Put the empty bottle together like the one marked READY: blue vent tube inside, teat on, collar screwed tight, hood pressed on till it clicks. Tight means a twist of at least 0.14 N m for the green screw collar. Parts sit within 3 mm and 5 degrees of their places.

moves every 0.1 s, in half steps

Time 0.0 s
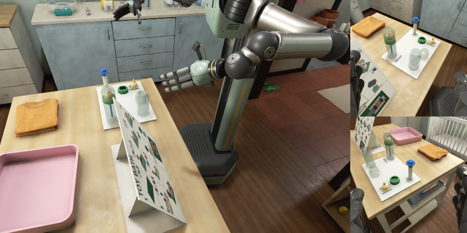C542 R439616582475535410403492524126t500425645i523574647m500574647r477574647e527605667 L509606418432550553563503578126t500576645i523426647m500426647r477426647e628570417

R502498502 L502498502
B499502505
B497509518
R504498498 L504500498 B493517535
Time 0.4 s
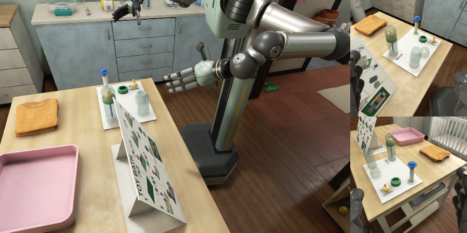C542 R438616576478535409402492521126t500425645i523574647m500574647r477574647e525605665 L514605415430550551560503580126t500576645i523426647m500426647r477426647e632570417

B489525550
B487530559
B486533566
B485533567
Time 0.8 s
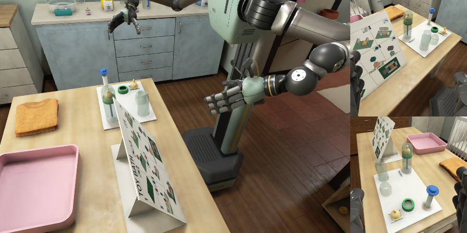C542 R442616535495535407400492502126t500425645i523574647m500574647r477574647e512605642 L547606391422550537544502590126t500576645i523426647m500426647r477426647e659570416

B486530561
B489525550
B493518538
B496509521
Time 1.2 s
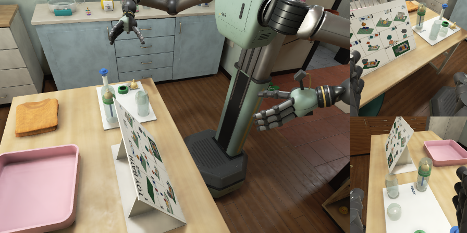C542 R450615507508536407401491488126t500425645i523574647m500574647r477574647e503605619 L574606378417550526531502595126t500576645i523426647m500426647r477426647e684570419

hold
hold
hold
hold
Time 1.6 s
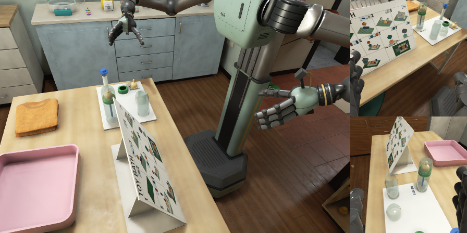C542 R449616508508535407401492488126t500425645i523574647m500574647r477574647e502605618 L573605379417550526531503595126t500576645i523426647m500426647r477426647e686570420

hold
hold
hold
hold
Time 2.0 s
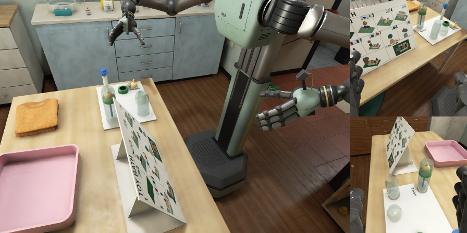C542 R450616507508535407401492488126t500425645i523574647m500574647r477574647e502605618 L574606379417550526531503595126t500576645i523426647m500426647r477426647e686570420

hold
Ri500502499r500502499
Ri500510496r500510496
Ri500517491r500517491
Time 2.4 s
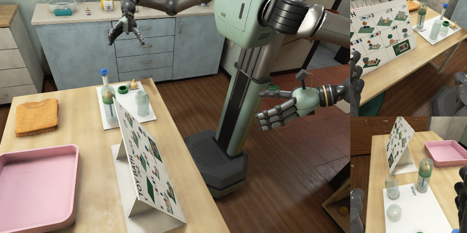C542 R450616507508535407401492488126t500425645i523577646m500574647r477577646e502605618 L574606379417550526531503595126t500576645i523426647m500426647r477426647e686570420

Ri500515492r500515492
Ri500516490r500516490
Ri500515489r500515489
hold
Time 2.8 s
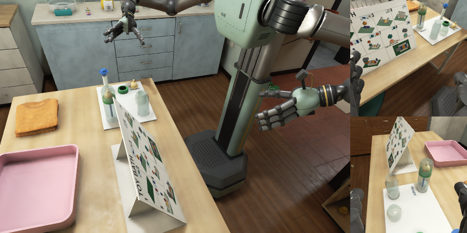C542 R450616507508535407401492488126t500424645i523600632m500574647r477600632e502605618 L574606379417550526531503595126t500576645i523426647m500426647r477426647e686570420

hold
hold
R496504498502508500500t500504500m500497500
R490512497502518500500t500507500m500493500
R485518493504526500500t500509500m500491500
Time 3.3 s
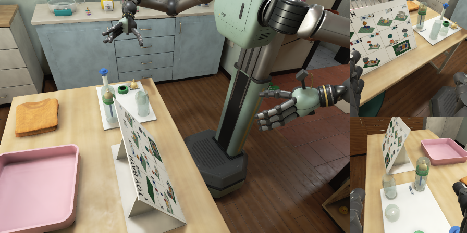C542 R448617506502536407400492494124t500428645i523601631m500570647r477601631e504607618 L574606379417550526531503595126t500576645i523426647m500426647r477426647e686570420

R483522491506532498500t500510500m500490500
R479522492506536498500t500509500m500490500
R477522492506538498500t500508500m500489500
R479524490504538498500t500506499m500489499
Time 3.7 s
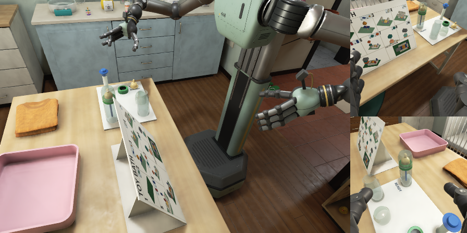C542 R444621505482540410402494516103t500438646i523601631m500559647r477601631e509612618 L574606379417550526531503595126t500576645i523426647m500426647r477426647e686570420

R479526488504536498500t500506499m500489499
R477524488506536498500t500507500m500490500
R477524490506538496500t500508500m500489500
R477524490504538496500t500508500m500494500
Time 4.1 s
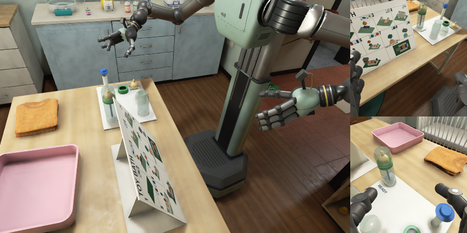C542 R437628502457544421411495546080t500446645i523601631m500544647r477601631e513619614 L574606379417550526531503595126t500576645i523426647m500426647r477426647e686570420

R477526488504538496500t500509500m500495500
R475524488504540496500t500509499m500496500
R475524488504540496500t500509499
R477526492504540496500t500498500
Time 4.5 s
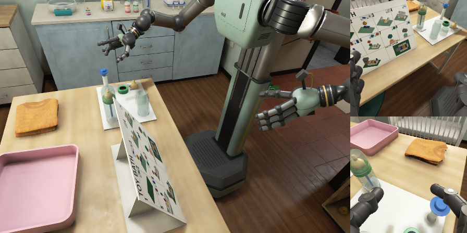C542 R431634500438548438428497569065t500456645i523601631m500539646r477601631e514627605 L574606379417550526531503595126t500576645i523426647m500426647r477426647e686570420

R480526496504540496500t500502500i500499500m500492499r500499500
R482524501504540496500t500503500i500502498m500499500r500502498e507524463
R485524507502540496500t500505500e498510478
R491526517502540496500t500501500e485494493
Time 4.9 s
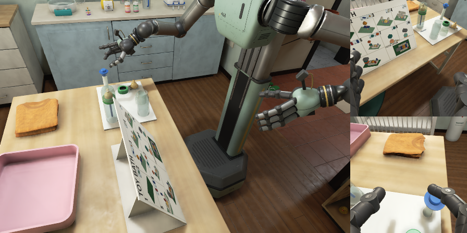C542 R427639499427552457448498585060t500457645i523599632m500535646r477599632e516632597 L574606379417550526531503595126t500576645i523426647m500426647r477426647e686570420

R496528528502540494500t500503500e466476507
R503524542500538496500i500504496r500504496e456460522
R510520547500534498500m500501500e454454528
R511514543500526498500e462458523
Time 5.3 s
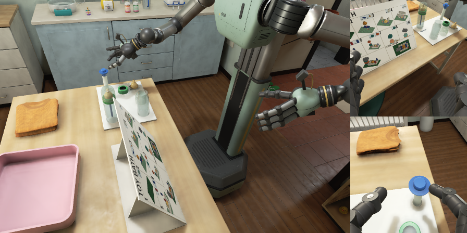C542 R428646507420556481476499597059t500460645i523600631m500537646r477600631e508625600 L574606379417550526531503595126t500576645i523426647m500426647r477426647e686570420

R509508533500516498500e473468516
R505504518500508498500
R503500508
hold
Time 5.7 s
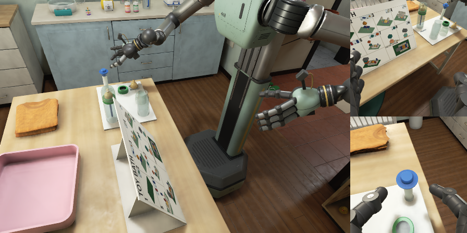C542 R429647511419558487484500599059t500460645i523600631m500537646r477600631e505621603 L574606379417550526531503595126t500576645i523426647m500426647r477426647e686570420

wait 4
R502498504
hold
hold
R500498502
hold
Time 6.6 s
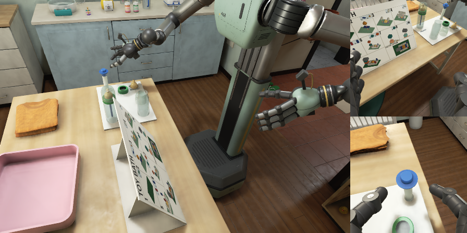C542 R429647511419558487484500599059t500460645i523600631m500537646r477600631e505621603 L574606379417550526531503595126t500576645i523426647m500426647r477426647e686570420

R494510498
R482530495498500500500
R471542494
R469540494
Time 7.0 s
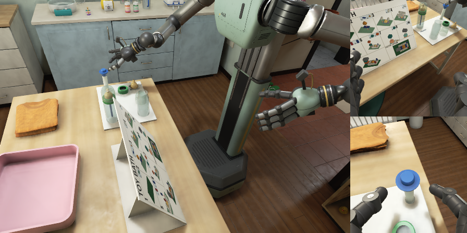C542 R425653510419558487484500599059t500460645i523600631m500537646r477600631e506624600 L574606379417550526531503595126t500576645i523426647m500426647r477426647e686570420

R472534496t500503500i500502498m500497500r500502498e499508484
R476526496t500507500m500495500e497504486
R474520498t500510500e499508484
R476518498t500505500m500495500e501510484
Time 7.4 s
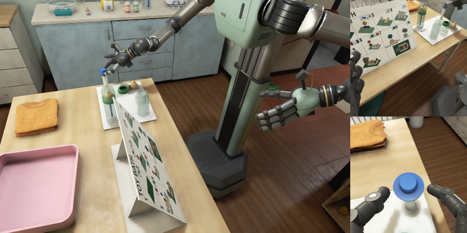C542 R419659509419557487484500599051t500465645i523600632m500534646r477600632e506626596 L574606379417550526531503595126t500576645i523426647m500426647r477426647e686570420

R482514499t500505500m500495500e501508486
Rm500495500
R498500502m500497500
Rt500504499i500500499m500495499r500500499
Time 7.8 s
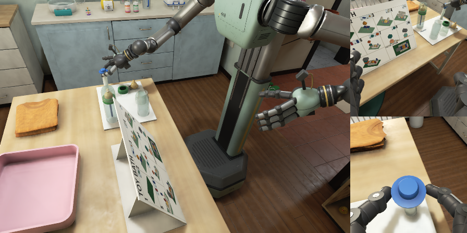C542 R417661508419557487484500599044t500469645i523600632m500530647r477600632e506627595 L574606379417550526531503595126t500576645i523426647m500426647r477426647e686570420

Ri500498502r500498502
R502484502t500505499i500497502m500493499r500497502
R502456502t500505499i500498502r500498502
R500428502t500505499m500495499
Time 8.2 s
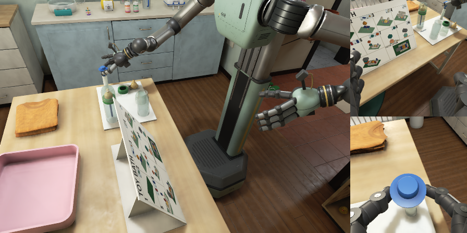C542 R417657508419557487484500599036t500472644i523595635m500525646r477595635e506627595 L574606379417550526531502595126t500576645i523426647m500426647r477426647e686570420

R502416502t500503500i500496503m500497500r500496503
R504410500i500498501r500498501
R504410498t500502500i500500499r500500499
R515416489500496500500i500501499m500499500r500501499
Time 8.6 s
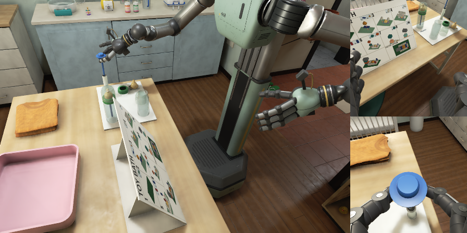C542 R417641508419557487484500599032t500474644i523593637m500524646r477593637e506628592 L574606379417550526531503595126t500576645i523426647m500426647r477426647e686570420

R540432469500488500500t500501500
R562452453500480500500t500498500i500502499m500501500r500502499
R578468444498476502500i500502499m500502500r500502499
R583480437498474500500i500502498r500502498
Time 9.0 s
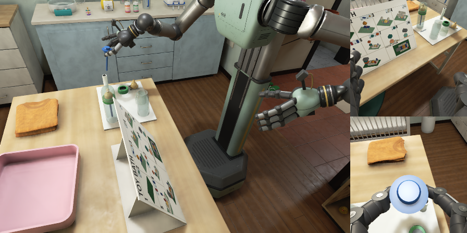C542 R429627499421557476471501596033t500474644i523596635m500524646r477596635e509632586 L574606378417550526531502595126t500576645i523426647m500426647r477426647e686570420

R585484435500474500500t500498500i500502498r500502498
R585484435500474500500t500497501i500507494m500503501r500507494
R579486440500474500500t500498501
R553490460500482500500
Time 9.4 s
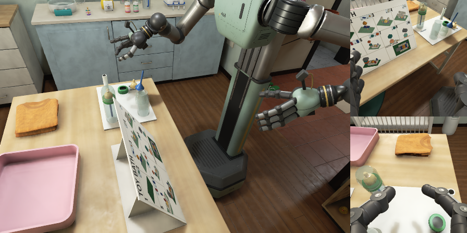C542 R447623484428557461453500588038t500472645i523601630m500527647r477601630e513636580 L574606379417550526531502595126t500576645i523426647m500426647r477426647e686570420

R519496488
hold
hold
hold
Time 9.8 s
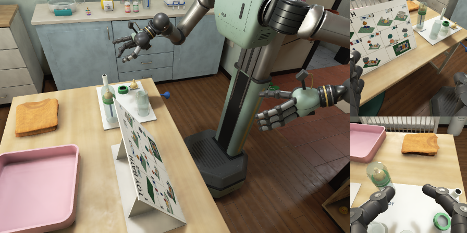C542 R449623482428557459451500587039t500471645i523603629m500527647r477603629e513636580 L574606379417550526531503595126t500576645i523426647m500426647r477426647e686570420

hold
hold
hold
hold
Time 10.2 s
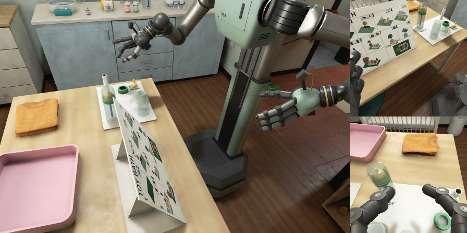C542 R449623482428557459451500587039t500471645i523603629m500527647r477603629e513636580 L574606378417550526531502595126t500576645i523426647m500426647r477426647e686570420

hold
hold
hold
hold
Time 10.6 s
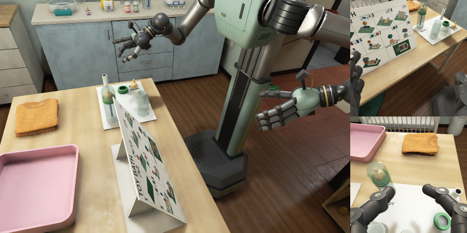C542 R449623482428557459451500587039t500471645i523603629m500527647r477603629e513636580 L574606379417550526531503595126t500576645i523426647m500426647r477426647e686570420

hold
hold
hold
hold
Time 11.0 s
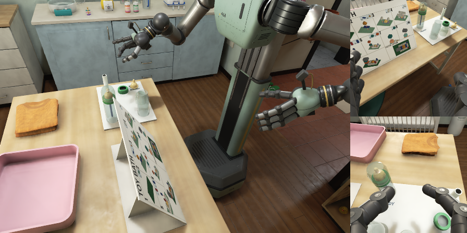C542 R449623482428557459451500587039t500471645i523603629m500527647r477603629e513636580 L574606379417550526531503595126t500576645i523426647m500426647r477426647e686570420

hold
B500501500
B497509500
B493523500
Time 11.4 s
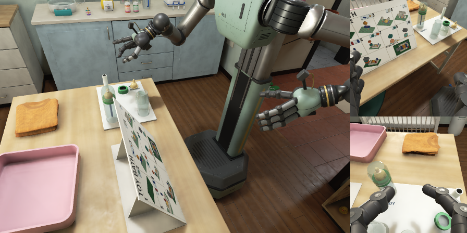C542 R450624481429557459451501587039t500471645i523603629m500527647r477603629e514636579 L575605378418550526531503595126t500576645i523426647m500426647r477426647e687570419

B488537500
B485546500
B484550501
B486546501
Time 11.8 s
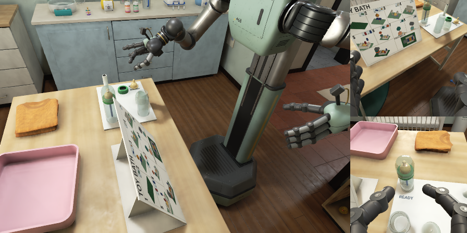C542 R464623467428557459451500587039t500471645i523603629m500527647r477603629e527636565 L589606363417550526531502595126t500576645i523426647m500426647r477426647e700570405

B489537500
B493525500
hold
hold
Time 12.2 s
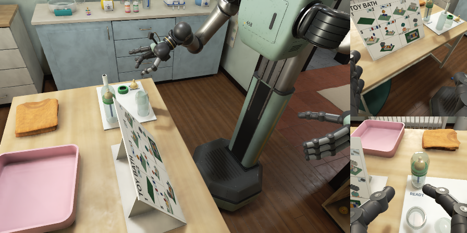C542 R472623457428557460451500587039t500471645i523603629m500527647r477603629e537637556 L598606354417550526531502595126t500576645i523426647m500426647r477426647e708570396

hold
hold
hold
hold
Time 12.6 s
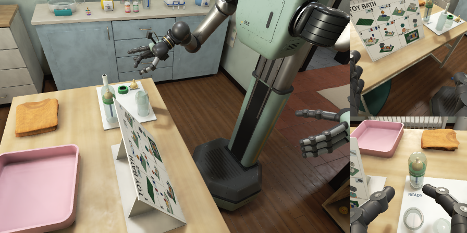C542 R471623459428557459451500587039t500471645i523603629m500527647r477603629e535636556 L596606355417550526531503595126t500576645i523426647m500426647r477426647e708570397

hold
hold
hold
hold
